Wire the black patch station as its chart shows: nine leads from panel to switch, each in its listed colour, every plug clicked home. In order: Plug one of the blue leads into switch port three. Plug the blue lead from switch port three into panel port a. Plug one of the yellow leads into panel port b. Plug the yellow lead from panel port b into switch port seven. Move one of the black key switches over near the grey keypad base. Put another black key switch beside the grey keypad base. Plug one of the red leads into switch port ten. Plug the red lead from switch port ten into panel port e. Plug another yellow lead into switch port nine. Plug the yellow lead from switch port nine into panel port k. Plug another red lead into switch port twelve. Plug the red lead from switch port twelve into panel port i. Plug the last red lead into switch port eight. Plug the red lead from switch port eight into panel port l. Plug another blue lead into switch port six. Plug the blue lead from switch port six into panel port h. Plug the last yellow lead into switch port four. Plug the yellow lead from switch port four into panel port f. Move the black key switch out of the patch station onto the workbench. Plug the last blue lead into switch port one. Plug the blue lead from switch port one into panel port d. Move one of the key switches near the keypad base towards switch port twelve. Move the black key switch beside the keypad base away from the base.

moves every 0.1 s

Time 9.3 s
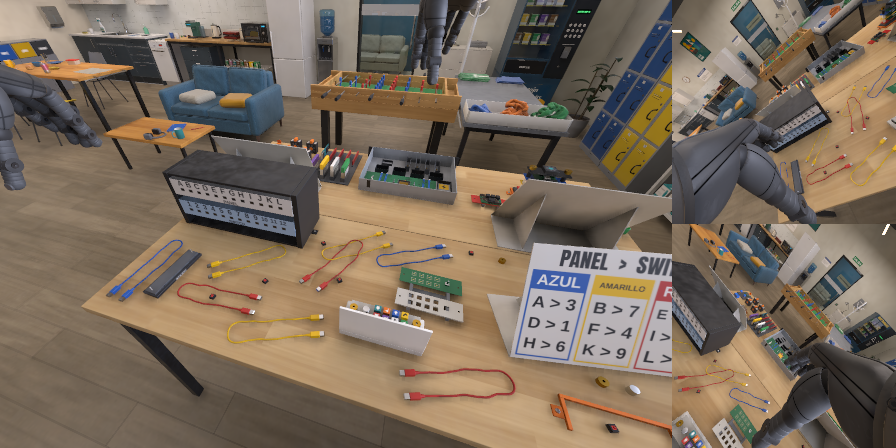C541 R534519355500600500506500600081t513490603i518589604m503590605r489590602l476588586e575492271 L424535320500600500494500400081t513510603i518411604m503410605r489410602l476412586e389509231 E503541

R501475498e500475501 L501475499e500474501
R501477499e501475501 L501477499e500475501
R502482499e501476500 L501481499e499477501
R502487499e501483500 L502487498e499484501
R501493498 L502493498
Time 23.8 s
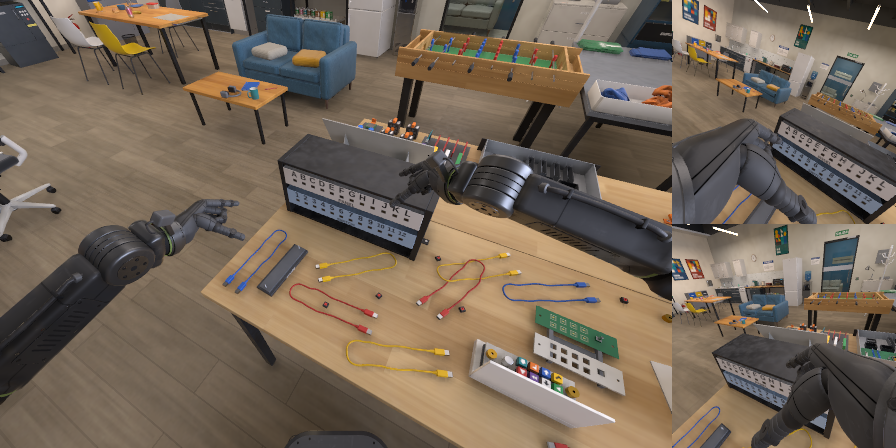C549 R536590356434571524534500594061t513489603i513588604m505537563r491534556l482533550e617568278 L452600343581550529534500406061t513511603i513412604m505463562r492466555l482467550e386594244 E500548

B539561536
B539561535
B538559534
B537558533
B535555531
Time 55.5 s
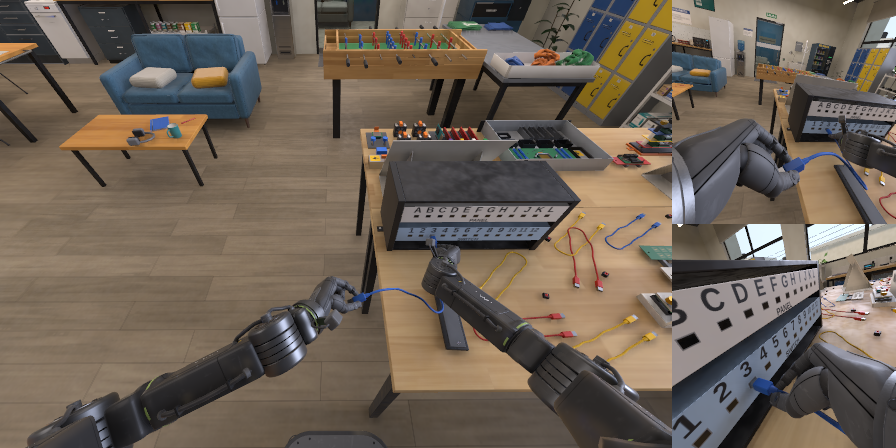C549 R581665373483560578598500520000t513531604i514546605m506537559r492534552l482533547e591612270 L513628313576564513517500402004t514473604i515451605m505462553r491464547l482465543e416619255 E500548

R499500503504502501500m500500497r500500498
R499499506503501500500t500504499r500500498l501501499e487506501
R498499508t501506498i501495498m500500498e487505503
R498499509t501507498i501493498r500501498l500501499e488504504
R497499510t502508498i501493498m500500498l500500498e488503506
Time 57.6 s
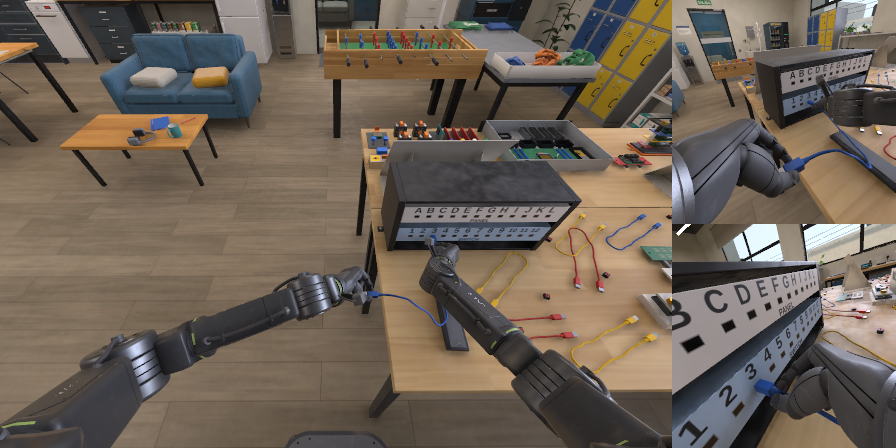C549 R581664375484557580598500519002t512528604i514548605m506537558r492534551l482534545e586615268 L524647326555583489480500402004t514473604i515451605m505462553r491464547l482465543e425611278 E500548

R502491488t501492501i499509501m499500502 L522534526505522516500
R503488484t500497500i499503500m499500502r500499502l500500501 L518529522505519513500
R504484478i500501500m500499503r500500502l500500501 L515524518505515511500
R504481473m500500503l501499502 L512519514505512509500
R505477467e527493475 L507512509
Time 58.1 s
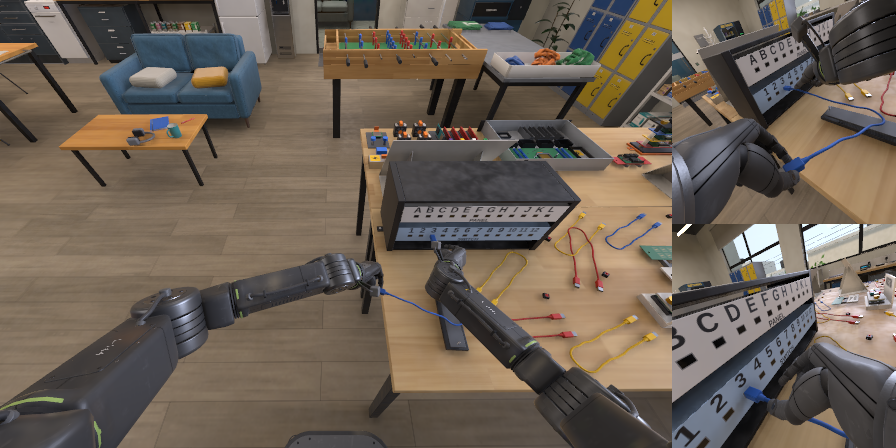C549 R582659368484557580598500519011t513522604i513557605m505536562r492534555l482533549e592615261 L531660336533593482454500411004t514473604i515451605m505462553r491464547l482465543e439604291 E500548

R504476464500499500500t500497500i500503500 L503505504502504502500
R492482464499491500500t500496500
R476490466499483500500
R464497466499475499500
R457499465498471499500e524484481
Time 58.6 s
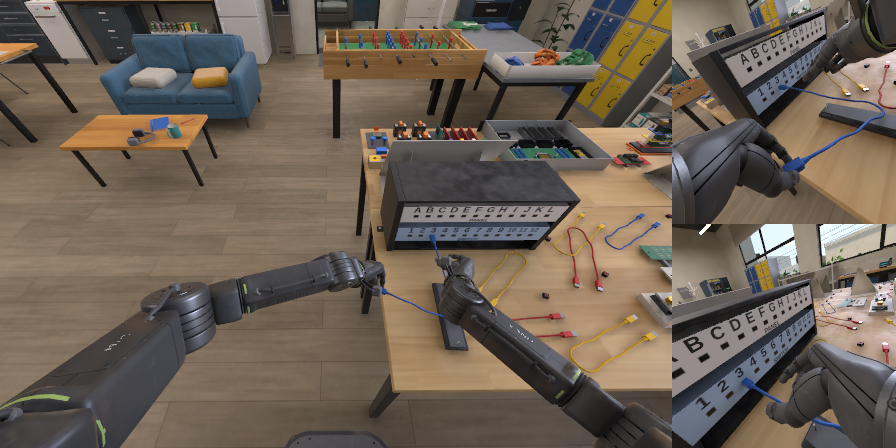C549 R577653353472558576594500535017t512519604i513559605m505537563r492534556l482533550e604610249 L532662338531594483451500413004t514473604i515451605m505462553r491464547l482465543e441603293 E500548

R455500464498469499500e523482485
R454500464498469499500e521482489
R457501466498471499500e516484492
R460500469499474499500e513486495
R466500473499477499500e510489498
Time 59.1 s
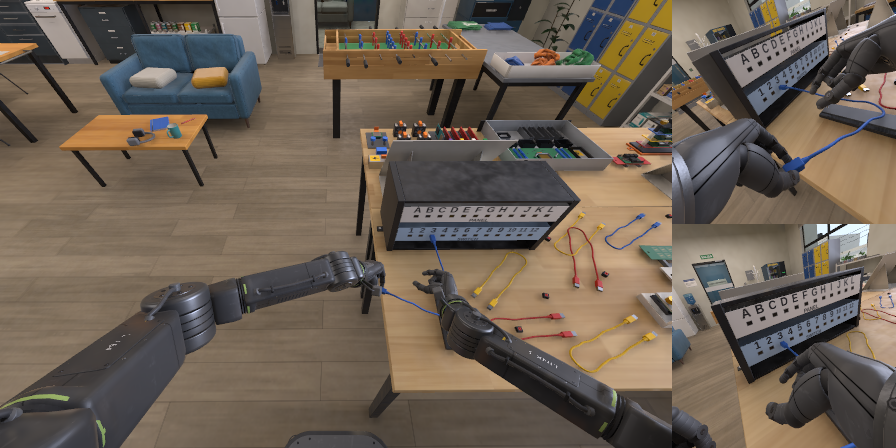C549 R557653338444561556570500571017t512519604i513560605m505537563r492534556l482533550e612603244 L532662338531594483451500413004t514473604i515451605m505462553r491464547l482465543e441603293 E500548

R470500477499480499500
R475500480499483499500
R479500484499486499500
R486500489
R493499494500495500500
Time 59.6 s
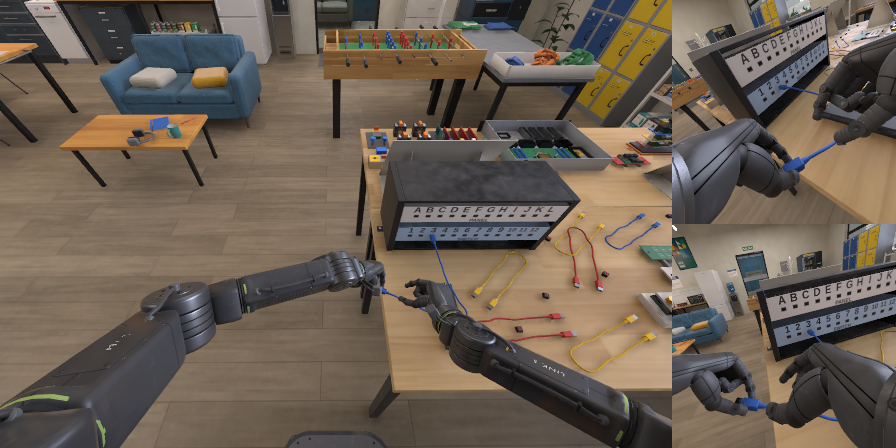C549 R546653329433563540552500586017t512519604i513560605m505537563r492534556l482533550e615601243 L532662338531594483451500413004t514473604i515451605m505462553r491464547l482465543e441603293 E500548

hold
hold
hold
R491504505498500496500 Lt503485495i501516493
R482509510496500492500
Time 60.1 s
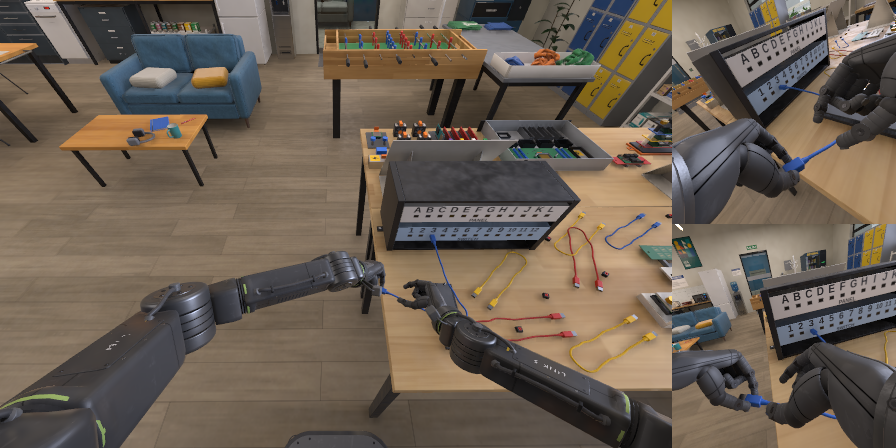C549 R545653329433564539550500587017t512519604i513560605m505537563r492534556l482533550e614601244 L532662338531594483451500413004t514473604i514451605m505462553r491464547l482465543e441603293 E500548

R475513514494500490500
R473515514494500490500
R478515510496499493500
R485512506
R492508502
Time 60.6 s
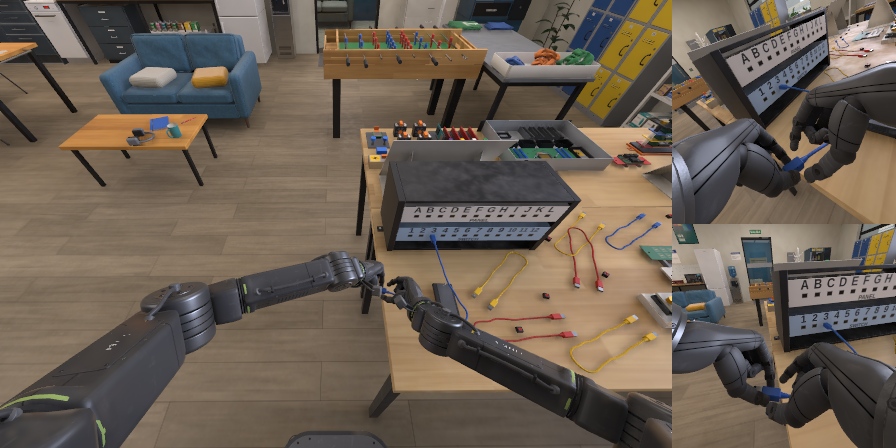C549 R536660334441573534549500587017t513519604i513560605m505537563r492534556l482533550e606608252 L532662338531594483451500413004t515473604i513451605m505462553r491464547l482465543e441603292 E500548

R497503500
hold
Rt500503500i500498500 L499499499t501485495i503515494
Rt500505500i500495500
hold
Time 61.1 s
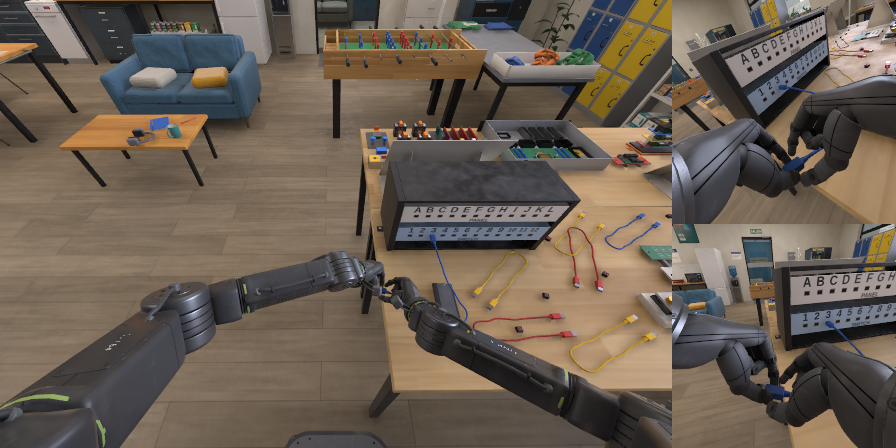C549 R536661335441573533549500587014t513521604i513558605m505537563r492534556l482533550e605608253 L532662338531594483451500413004t515473604i514451605m505462553r491464547l482465543e441603292 E500548

Rt500504500i500495500
Rt500504500i500495500
Ri500495500
Rt500504500i500499499
Rt500504500i500499499
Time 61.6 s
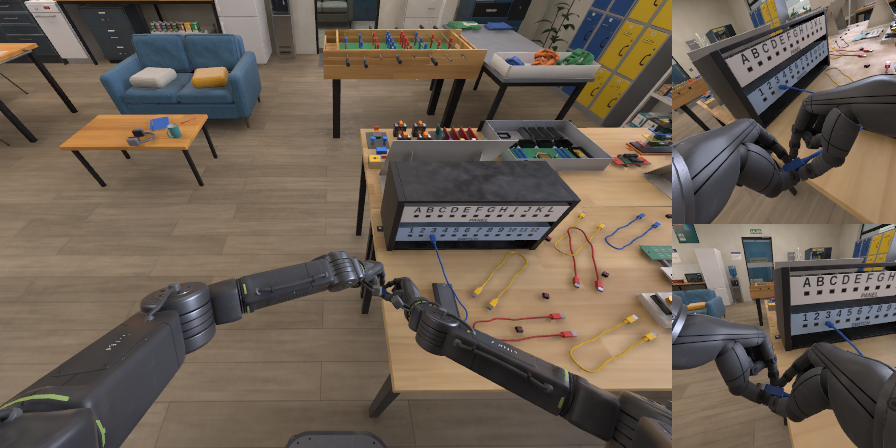C549 R536661335441573534549500587007t513526604i513554606m505537563r492534556l482533550e605608253 L532662338531594483451500413004t514473604i515451605m505462553r491464547l482465543e441603292 E500548

Rt500504500
Rt500504500i499500500
Rt500505500i500501500
Rt500505500i501500500
Rt501506500i500499500
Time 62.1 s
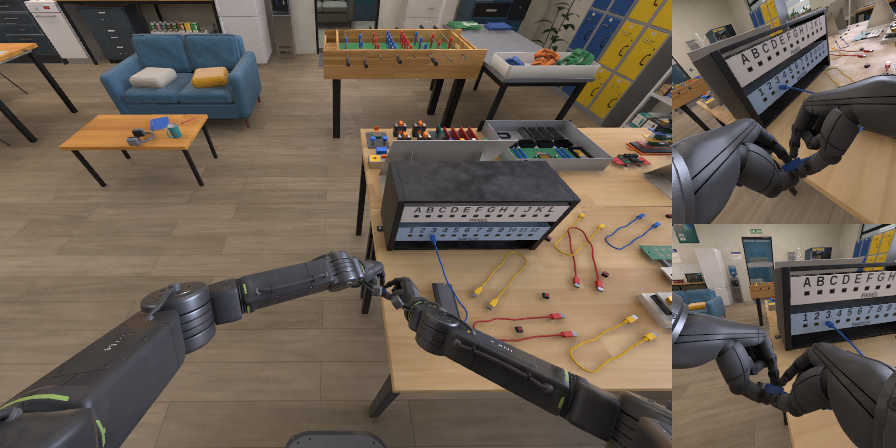C549 R536661335441573533549500587003t512530605i513555605m505537563r492534556l482533550e605608253 L532662338531594483451500413004t513473604i515451605m505462553r491464547l482465543e441603293 E500548

Rt501503499i500498500
Rt501507497i500493498m500500498r500500499l500500499
Rt502511496i502489497m500500497r500500497l500500498
Rt502511496
Rt501508497i501492498m500500497l501500498
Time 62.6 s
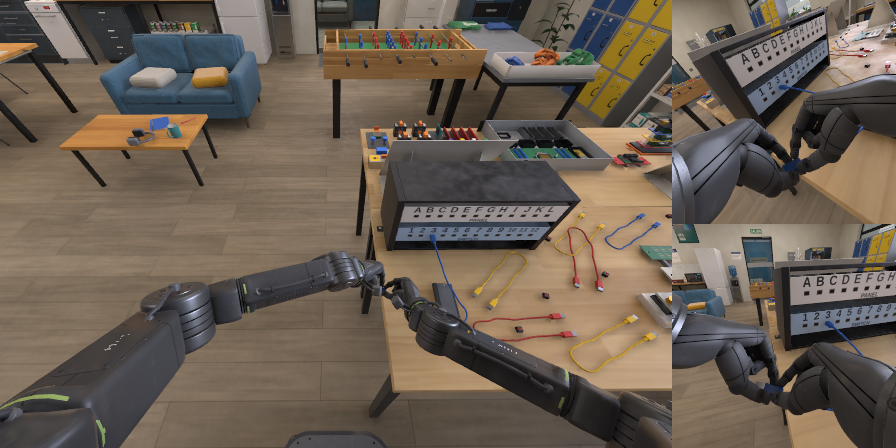C549 R536661335441573534549500587000t513536603i514550604m505537560r492534553l482533548e605608253 L532662338531594483451500413004t514473604i514451605m505462553r491464547l482465543e441603292 E500548

Rr500500498l501500498 L500499498500500500500
Rt501505498i501495498m500500497r500500498
Rt501506498i501494498r500500498l500500498
Rt501508497i501493497m500500497r500500498
hold
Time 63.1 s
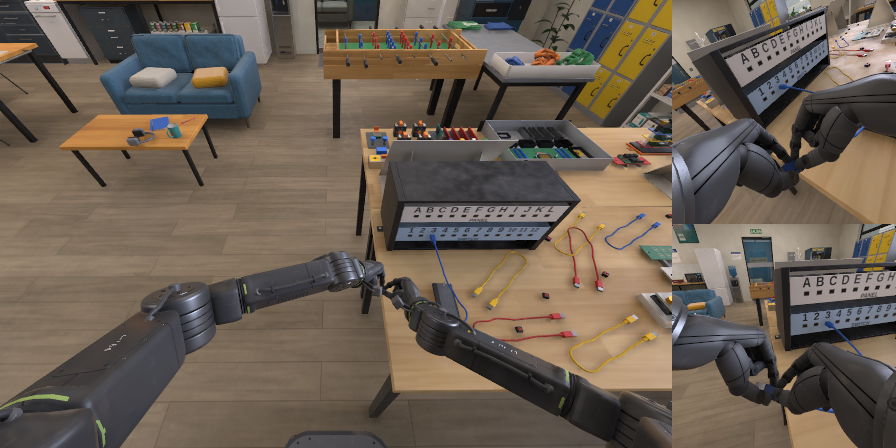C549 R536661335441573534549500587000t512536603i514549604m505537557r492534551l482533545e605608253 L532662337530594483451500413004t514473604i514451605m505462553r491464547l482465543e441603292 E500548

Rm500500498r500500498l500501498
Rm500500498
hold
Rt501507497i501494498
Rt501499500i500499500m500500502r500500501l500500501
Rt501488501i500507501m500500504r499501504l500499503 L499499499
Rt500483501i499511501m500499507r500500505l500499506
Rt500482501i499512501
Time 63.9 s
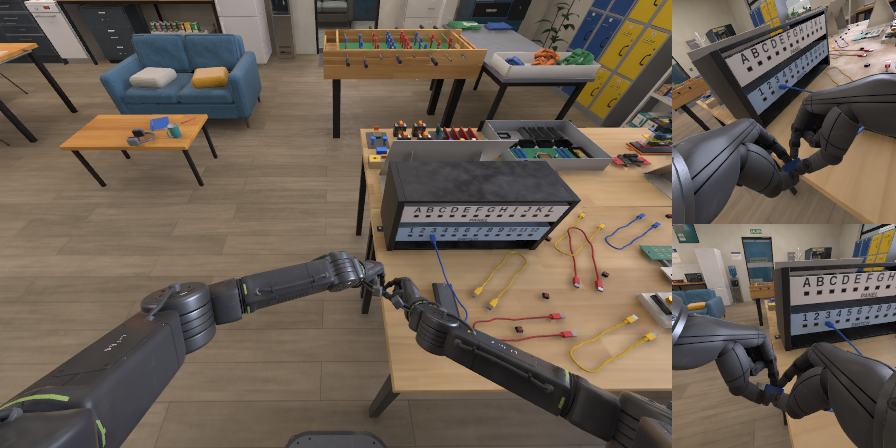C549 R536661335441573533549500587005t513528604i513555605m505537558r492534552l482533547e605608253 L532662337531594483451500413004t513473604i514451605m505462553r491464547l482465543e441603292 E500548

Rt500487501i499508501m500500504r500499502
Rt500496500i500502500r500500502
Ri500499500
R501498498t500502500m500500501e502497503 L499499499
R504493496e507493502
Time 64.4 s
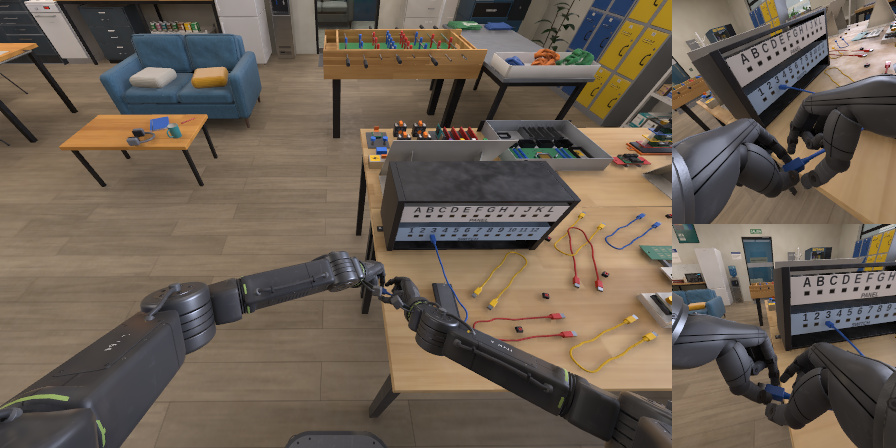C549 R536661335441573533549500587019t513518604i513561605m505537562r492534555l482533550e605608253 L532662337531594483451500413004t514473604i515451605m505462553r491464547l482465543e441603292 E500548

R510487493
R516481489
R518480488
R513486491
hold
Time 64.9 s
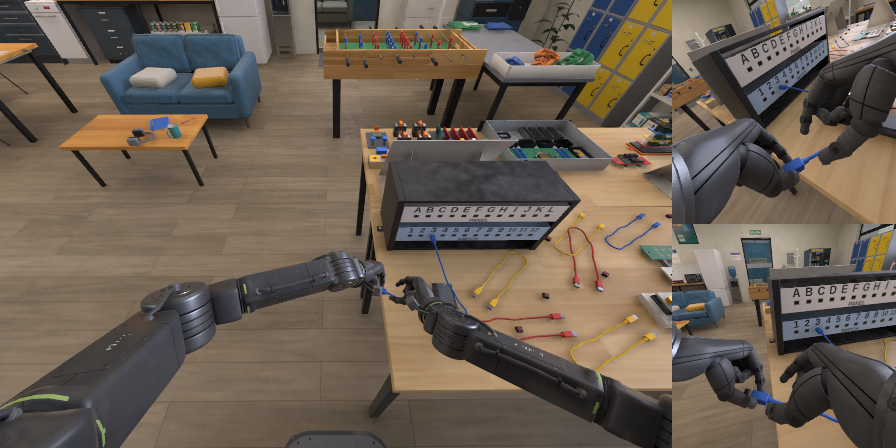C549 R542655331441573534550500587018t513518604i513561605m505536562r492534555l482533550e612602251 L532662338530594483451500413004t514473604i515451605m505462553r491464547l482465543e441603293 E500548

hold
hold
hold
hold
R493504502499501499500
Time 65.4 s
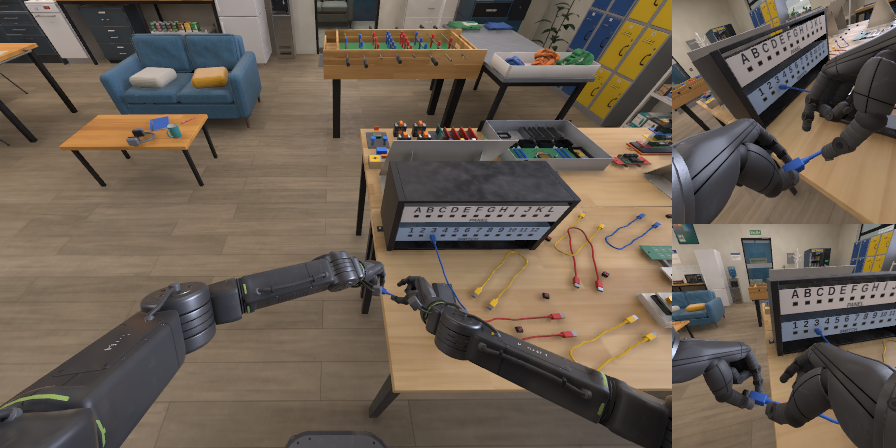C549 R542654331441573533549500587018t513518604i513561605m505536562r492534555l482533550e613601251 L532662338530594483451500413004t514473604i515451605m505462553r491464547l482465543e441603292 E500548

R487508505499501498500
R483513507499501497500
R483515507
R487514506499501498500 Lt504485495
R491511503
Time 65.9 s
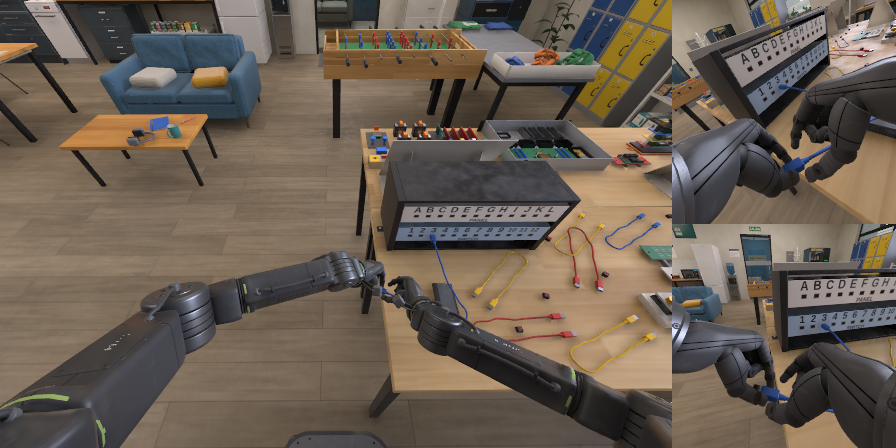C549 R537660334444576533551500586017t513518604i513561605m505536562r492534555l482533550e606607254 L532662337530594483451500413004t514473604i515451605m505462553r491464547l482465543e441603292 E500548

R495506501
hold
hold
Rt500502500i500498500
Rt500504500i500495500
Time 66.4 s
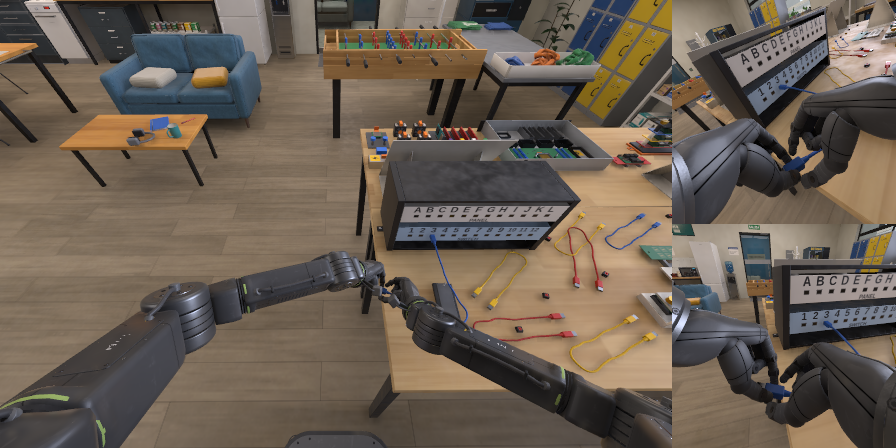C549 R536661335444576533551500586016t513519604i513560605m505536562r492534555l482533550e605608254 L532662338530594483451500413004t516473604i515451605m505462553r491464547l482465543e441603293 E500548

Rt500504500
Rt500504500i500495500 Lt501485495
Rt500504500i500495500
Rt500504500i500495500
Rt500504500i500500499
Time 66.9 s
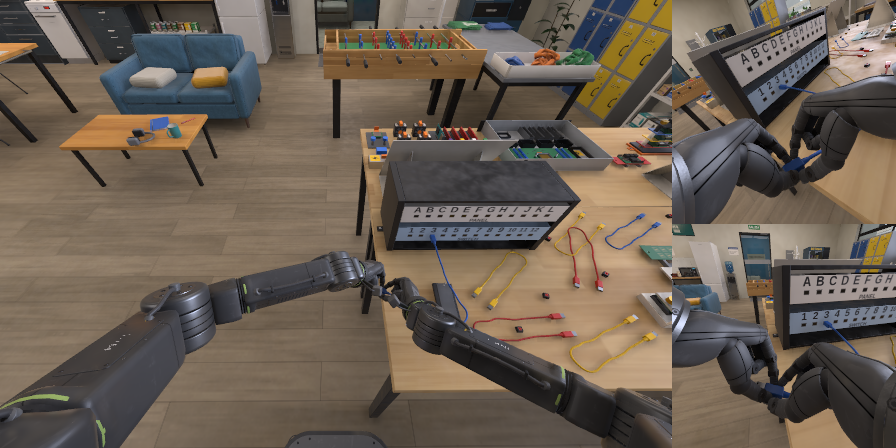C549 R536661335444576533551500586009t513524605i512554606m506537562r492534555l482533550e605608254 L532662337530594483451500413004t514473604i515451605m505462553r491464547l482465543e441603293 E500548

Rt500505500i500501500
Rt500505500
Rt500505500
Rt500506500
R499500499t500506500
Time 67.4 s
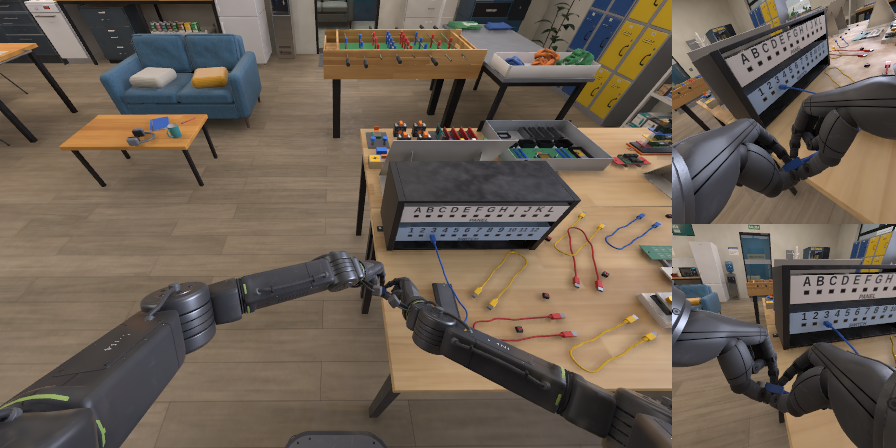C549 R536661335444576533551500586004t512530605i513556606m506537562r492534555l482533550e605608254 L532662338530594483451500413004t514473604i515451605m505462553r491464547l482465543e441603293 E500548

Rt500507499
Rt501505499i500497499
Rt501506498i501492498m500500499r500500499
Rt502510496i502488497m500500497r500500498l500500498
Rt502513495i502486496r500500497l501500498
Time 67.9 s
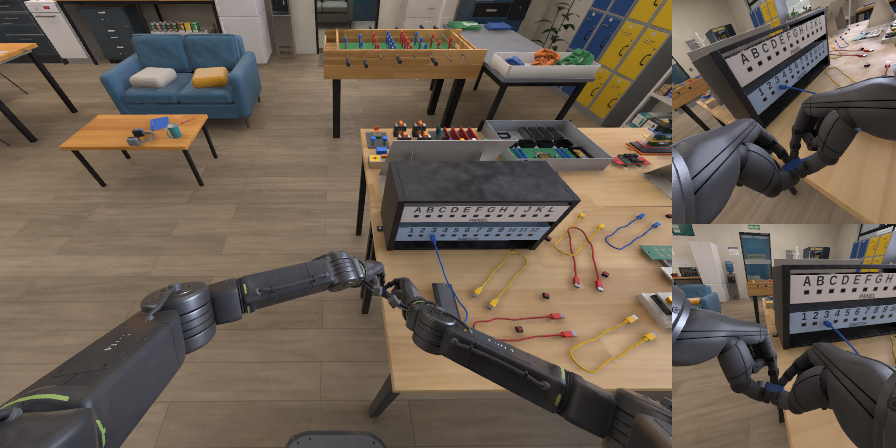C549 R536662335444576533551500586001t512532605i513554605m506537561r492534554l482533549e605608254 L532662338530594483451500413004t514473604i515451605m505462553r491464547l482465543e441603293 E500548

Rm500500497
Ri502488496m500500497r500500498l501500498
Rr500500498
Rm500500497r500500498l500500498
hold
Rm500500497r500500498l500500498
hold
Rt502510497i501491498
Rt500503499i500497499m500500501r500500501l500500501
Rt500499500i500501500
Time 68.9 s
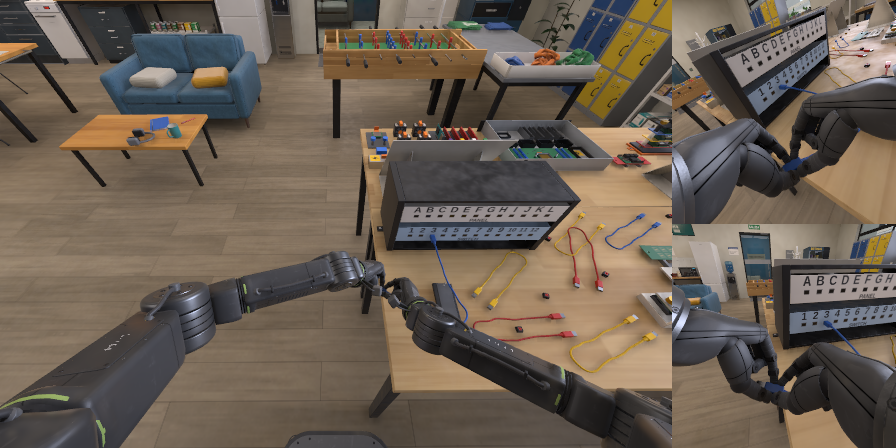C549 R536662335444576533551500586002t511532605i513555605m506537555r492533550l482533545e605608254 L532662338530594483451500413004t514473604i515451605m505462553r491464547l482465543e441603293 E500548

Rt500499500i500501500
Rt500498500i500502500
Rt500498500i500502500
Rt500492500i500506500m500500501r500500501l500500501
Rt501486499i500508500m500500504r500500503
Rt502485499i500505500m500500505l500500503
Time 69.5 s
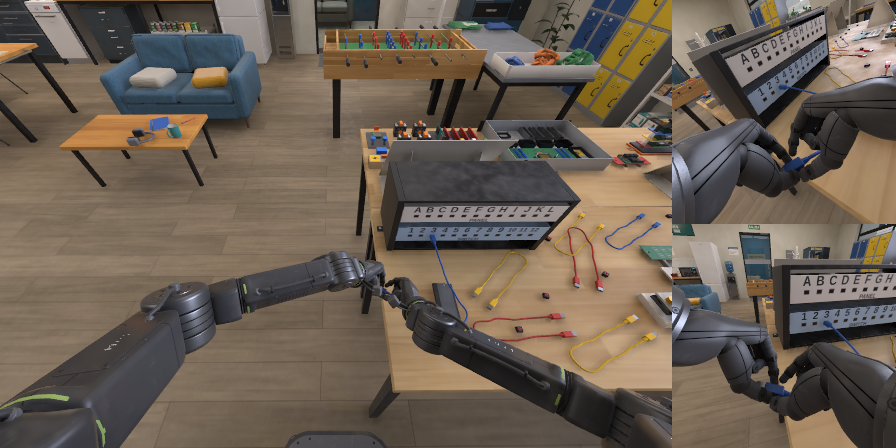C549 R536662335444576533551500586013t511524605i513561605m506537557r492533552l482533546e605608254 L532662337530594483451500413004t514473604i515451605m505462553r491464547l482465543e441603293 E500548

Rt501493500i500501500m500500505r499501503
R500498499t501499500i500497500r499500502l500500502
R503494497t500502501l500500502
R507489494t500502500r500500501
R514483490e518484496
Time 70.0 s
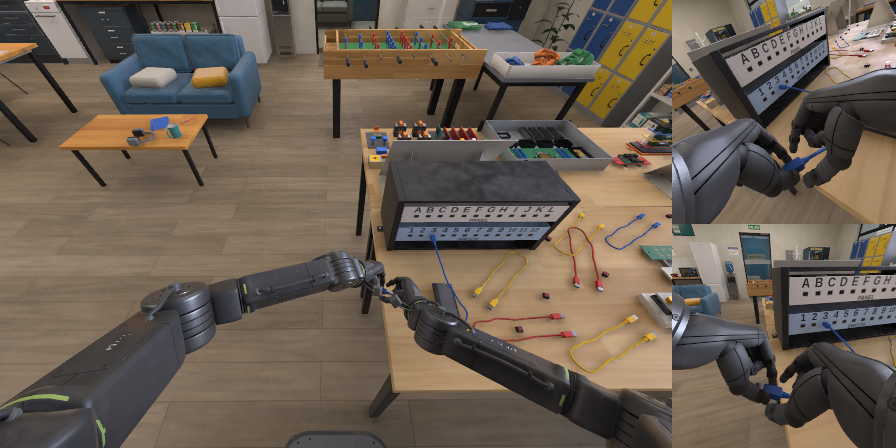C549 R537660334444576533551500586018t513518605i513560605m506537562r491533555l482533550e606607253 L532662337531594483451500413004t514473604i515451605m505462553r491464547l482465543e441603292 E500548

R519480488m500500501
R515484490
R508491494
hold
hold
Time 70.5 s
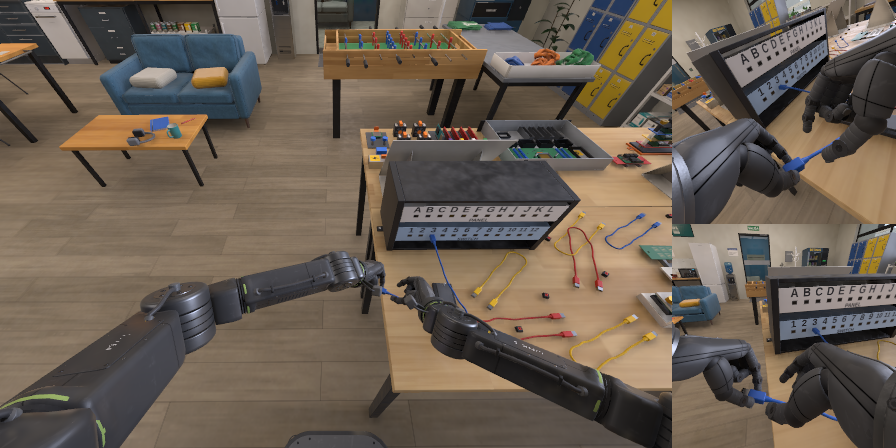C549 R542655331444576533551500586018t513518604i513560605m506537562r492534555l482533550e612602252 L532662338530594483451500413004t514473604i515451605m505462553r491464547l482465543e441603293 E500548

hold
hold
R493505502500499500500
R488510505
R484514508500498500500
